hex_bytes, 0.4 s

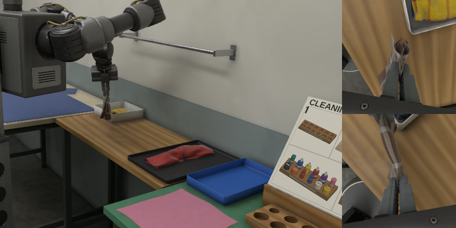R -269 410 1740, 3 95 32, 98 -9 17, 5. L -288 423 1849, 11 99 -9, 98 -9 18, 4. Base. Camera 598, 1 27 96, 100 -5 0

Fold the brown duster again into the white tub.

A5083F85974F86F612F24A2B78273369787E690FFF8008007FD
